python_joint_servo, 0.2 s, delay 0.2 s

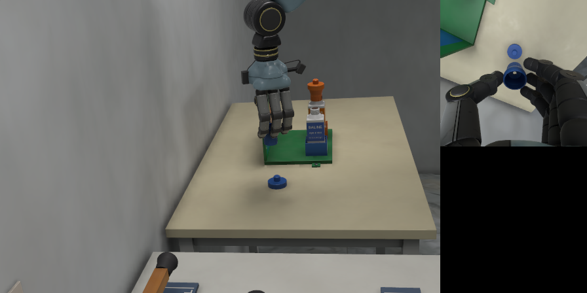R joints -6 61 33 77 -39 52 -87, 803 328 976, 4 -2 -100, -72 70 -4, 38, tips 0 -29 175, 30 26 177, 0 32 179, -30 25 177. Torso joints 659. Base. Camera 141 1547 1465, 52 -77 -36, -85 -52 -10
arm.servo_j([-0.097, 1.071, 0.570, 1.341, -0.688, 0.903, -1.520])
arm.gripper.move(0.038)
arm.move_thumb(0.000, -0.029, 0.175)
arm.move_index(0.030, 0.026, 0.177)
arm.move_middle(0.000, 0.032, 0.179)
arm.move_ring(-0.030, 0.025, 0.177)
torso.move(0.659)
base.move(0.000, 0.000, 0.000)

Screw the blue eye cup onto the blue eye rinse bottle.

arm.servo_j([0.086, 0.953, 0.658, 1.562, -0.735, 0.868, -1.819])
arm.gripper.move(0.023)
arm.move_thumb(0.000, -0.022, 0.173)
arm.move_middle(0.000, 0.021, 0.176)
